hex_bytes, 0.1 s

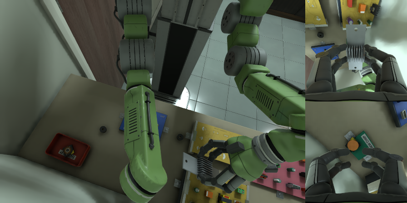R 1 603 -6, 0 100 0, 82 0 58, 26, tips 19 -21 130, 18 21 131, -18 21 131, -18 -21 130. L 171 454 11, -49 85 -20, -20 -34 -92, 38, tips 18 26 146, 18 -28 146, -18 -28 146, -18 26 146. Base. Camera 658, 5 91 42, 100 -5 0

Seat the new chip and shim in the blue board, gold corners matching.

8427DA867800800800C3D800800800800800800800800800800800800800800800800800800D0D800800800800800800800800800800800800800800800
